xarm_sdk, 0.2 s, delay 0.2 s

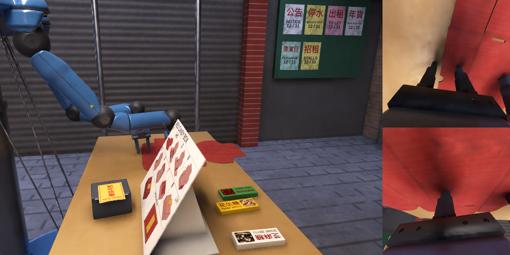R 670 -88 20, 25 45 -86, -96 26 -14, 0. L 512 -33 15, 10 -3 -99, 96 -26 10, 45. Base. Camera 139 -1361 502, 42 87 -26, 90 -44 1
right.set_servo_cartesian([669.8, -87.8, 20.5, -170.6, 29.4, -100.3])
right.set_gripper_position(0)
left.set_servo_cartesian([512.1, -33.3, 15.2, 174.2, 0.0, 75.0])
left.set_gripper_position(403)
base.move(0.0, 0.0, 0.0)

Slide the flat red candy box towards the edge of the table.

right.set_servo_cartesian([669.4, -88.0, 4.9, -170.5, 29.4, -100.2])
left.set_servo_cartesian([512.7, -33.4, 10.2, 174.1, 0.1, 75.0])
left.set_gripper_position(401)
base.move(-0.1, 0.1, 0.0)
